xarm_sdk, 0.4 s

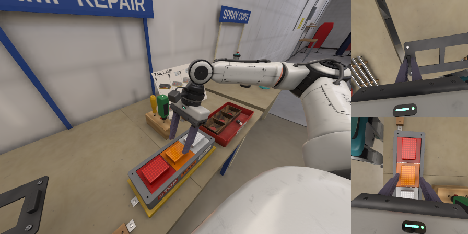R 375 -225 129, -1 26 -96, 100 5 0, 72. L 390 483 199, 0 0 -100, -2 -100 0, 11. Base. Camera 141 -49 474, 65 -45 -61, -57 -82 0
right.set_servo_cartesian([375.1, -225.3, 129.1, 179.7, -15.2, 92.9])
right.set_gripper_position(478)
left.set_servo_cartesian([389.9, 482.6, 198.5, -179.7, 0.0, -1.1])
left.set_gripper_position(74)
base.move(0.0, 0.0, 0.0)

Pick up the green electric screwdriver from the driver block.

right.set_servo_cartesian([401.6, -232.1, 159.3, 179.9, -16.9, 75.9])
right.set_gripper_position(518)
left.set_servo_cartesian([380.2, 384.0, 188.3, -180.6, -0.1, 0.5])
left.set_gripper_position(0)
base.move(0.2, 0.0, 0.0)
